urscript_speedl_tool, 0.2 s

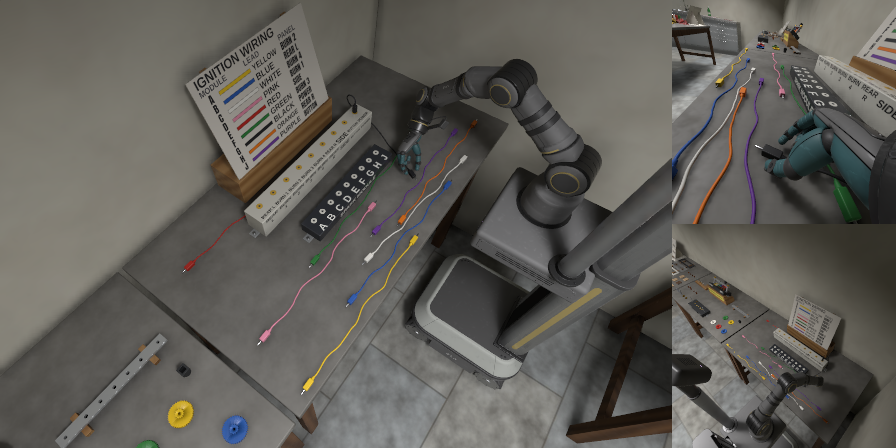R 245 993 814, 25 82 -51, -90 0 -44, 17, tips 13 19 105, 13 59 105, 6 37 62. Base. Camera 1873, 1 85 52, 100 -1 0

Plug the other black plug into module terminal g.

speedl(in_tool([-0.003, -0.002, 0.026, 0.00, 0.00, 0.00]), a=5)
rq_move(202)
set_thumb([0.000, 0.000, 0.000])
set_index([0.000, 0.000, 0.000])
set_middle([0.000, 0.000, 0.000])
set_base([0.000, 0.000, 0.00])
